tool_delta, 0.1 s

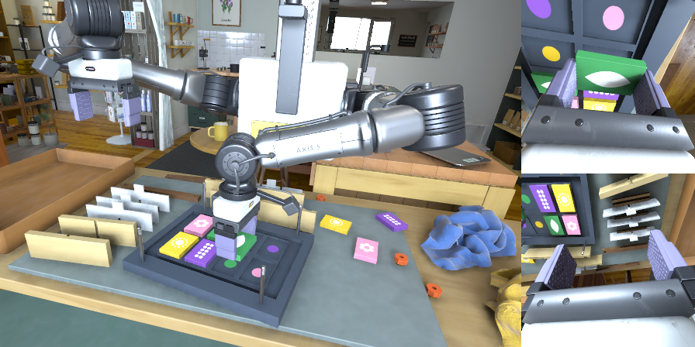R -284 142 581, 0 100 0, -98 0 21, 94. L -27 356 502, 1 100 0, -40 0 -92, 72. Base. Camera 454, 2 39 92, 100 -6 0

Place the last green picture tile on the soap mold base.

R500499500500500500500 L487501528500499497492 B500500500
